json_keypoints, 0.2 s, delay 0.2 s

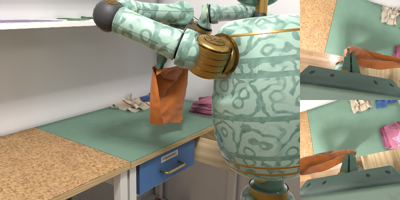R 443 -54 1112, 45 8 -89, 18 -98 0, 2. L 403 135 1112, 44 8 -89, 18 -98 0, 2. Base. Camera -603 995 1312, 75 -61 -24, -63 -78 0
{"right": {"points": [388.8, -63.7, 1219.0, 440.8, -43.0, 1112.2, 444.7, -65.0, 1112.2]}, "left": {"points": [349.6, 125.7, 1219.4, 404.6, 124.2, 1112.2, 400.7, 145.9, 1112.1]}, "base": [0.0, 0.0, 0.000]}

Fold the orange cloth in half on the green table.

{"right": {"points": [367.1, -69.7, 1221.5, 409.7, -49.2, 1110.6, 414.2, -72.7, 1110.5]}, "left": {"points": [329.4, 123.2, 1222.3, 374.5, 122.3, 1110.7, 370.8, 142.0, 1110.8]}, "base": [0.1, 0.1, 0.000]}
